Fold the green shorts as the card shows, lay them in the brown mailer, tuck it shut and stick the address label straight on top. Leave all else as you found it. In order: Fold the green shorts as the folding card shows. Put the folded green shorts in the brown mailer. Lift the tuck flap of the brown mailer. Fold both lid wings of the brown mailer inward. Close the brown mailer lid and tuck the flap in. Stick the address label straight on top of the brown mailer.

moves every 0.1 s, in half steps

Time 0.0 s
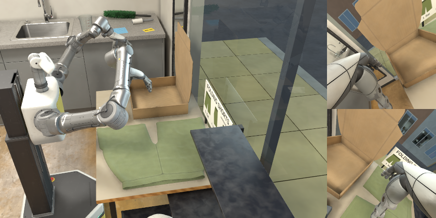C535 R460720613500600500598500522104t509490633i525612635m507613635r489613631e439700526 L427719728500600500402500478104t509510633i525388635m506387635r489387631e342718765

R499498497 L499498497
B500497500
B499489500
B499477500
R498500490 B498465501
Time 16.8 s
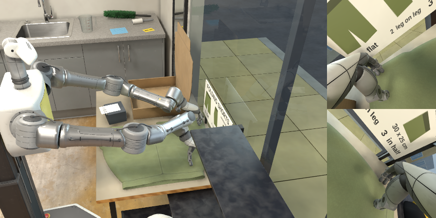C535 R538782534499594465598494482053t513516634i525585635m507585635r489586631e463703491 L538781617504600501401504483053t513484634i525414635m506414635r489414631e424722628

L496502498
hold
L498500499
L498500499t500501501
hold
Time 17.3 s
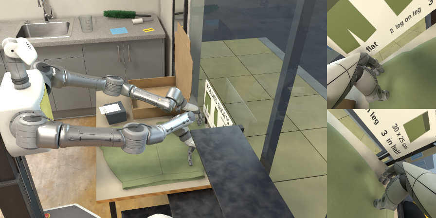C535 R537782534499594465598494482053t513516634i525585635m507585635r489586631e463703491 L538782617503600501401504483053t513484634i525414635m506414635r489414631e424722628

L496502498
Rt500500499
hold
Lt500501500
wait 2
Rt500502501i500497500m500497500r500497500 Lt500498500i500503500m500503500r500503500
R494506499t501504501i500495500m500495500r500495500 L495504497t501495500i500505500m500505500r500505500
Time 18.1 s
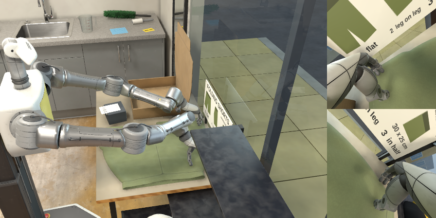C535 R537782534499594465598494482053t513516633i525585635m507585635r489586631e463703491 L538782617503600501401503483052t513483634i525415635m506415635r489414631e424722628

Rm500495500r500495500 L492504498m500505500r500505500
R494506499t501504500i500495500m500495500r500495500 L492504498t501495500i500505500m500505500r500505500
R494506499t501504500i500495500m500495500r500495500 L492504498t501496500i500505500m500505500r500505500
R491506500t501504500i500495500m500495500r500495500 Lt501496500i500505500m500505500r500505500
R491506500t501504500i500495500m500495500r500495500 L493506496t501496500i500505500m500505500r500505500
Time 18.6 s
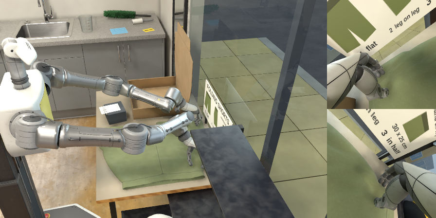C535 R536782534500594465598494482041t514521634i524579636m507576635r489577631e463703490 L537782617503600501401503483039t514478634i525423635m506423635r489423631e423723629

R491506500t501504500i500495500m500495500r500495500 L493504496t501496500i500505500m500505500r500505500
Rt501504500i500494500m500495500r500495500 L492504498t501496500i500505500m500505500r500505500
R493506501t501504500m500495500r500495500 L492504498t501496500i500505500m500505500r500505500
R491506500t501504500i500493499m500495500r500495500 L492504498t501496500i500506500m500506500r500505500
R491504500t501504500i501493499m500495500r500495500 L492504498t501496500i500506500m500506500r500505500
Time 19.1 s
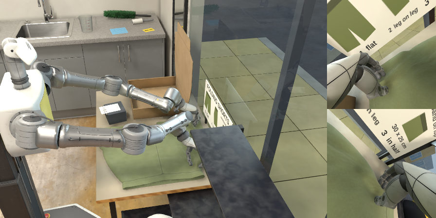C535 R535782535500594465598493482030t514525634i524575636m506569636r489570631e463702489 L536782616503600501401503483027t515473634i525430636m506430636r489430631e422723631

R491504500t501504501i500493500m500495500r500495500 L493506496t501496501i500506500m500506500r500505500
R491506500t501504500i500495500m500495500r500495500 L493506496t501496500i500506499m500506499r500505500
R490506502t501505500i500494500m500494500r500495500 L492506498t501495500i500507499m500506499r500505500
R490506502t501506500i500492500m500494500r500495500 L492506498t501494500i500506500m500506500r500505500
Ri500492499m500494499r500495500 L492504498m500505500r500505500
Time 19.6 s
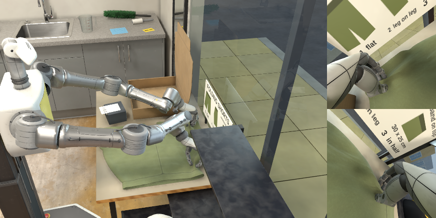C535 R534782535500594465598493482020t515530634i525570636m507562636r489563631e464702489 L534782616503600501401504483014t516468634i525438635m506438635r489437631e421724632

R491506500t501505500i500491499m500494500r500495500 L492506498t501495500i500505500m500505500r500505500
R488506501t501506500i500490499m500494500r500494500 L492506498t501494500i500506500m500506500r500505500
R488506501t501506500m500494500r500494500 L492506498t501494500i500506500m500506500r500505500
Rt501506500i500491499m500494499r500494500 L493506496t501494500i500507499m500506500r500506500
Rt501507500i500490499 L495506497t501492499m500502499
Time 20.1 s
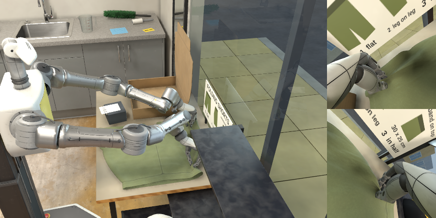C535 R533781535501594465598492482005t516537635i525562637m507554637r489553632e464702488 L533782616504600501401504483003t516463635i526444636m507444637r489446632e420725634

Rt501508499i500490498 Lt502483494i497510496m499507496
R494506499t501508498i499491498m499496498 Lt504465485i494518492m499512494
Rt503526490i496484494m499491495 Lt507452473i492526486m499517491
Rt506541480i494476489m498486492 L497504501t507452473
Rt507549472i493473485m498483490 Lt507452473
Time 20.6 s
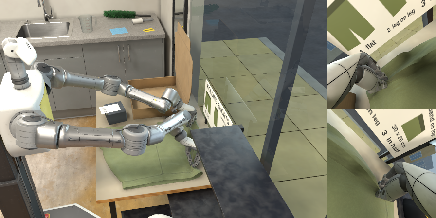C535 R532782535500594465598493482000t516538635i525555636m508554637r489551632e464702488 L533782616504600501401504483000t517461635i526448635m505446636r489449632e420725634

Rt507549472 Lt507453473
Rt507548472m496483490 Lt507453474m501515492
Rt507547473 Lt507454474
Rt507547473i493474486 Lt507453474
Rt507547473 Lt507453473
Rt507547473 Lt507453473
Rt507547473 L498504499t507453473
Rt507547473 Lt507453473
Rt507547473 Lt507453473
Rt507547473 Lt507453473
Rt507547473 Lt507453473
Rt507546473 Lt507453473
Rt507546473 Lt507453473
Rt507547473 Lt507453473
Rt507546473 Lt507453473
Rt507546473 Lt507453473
Rt507546473 Lt507453473
Rt507546473 Lt507453473
Rt507546473 Lt507453473
Rt507546473 Lt507453473
Rt507546473 Lt507453473
Rt507546473 Lt507453473
Rt507546473 Lt507453473
Rt507546473 Lt507453473
Rt507546473 Lt507453473
Rt507546473 Lt507453473
Rt507546473 Lt507453473
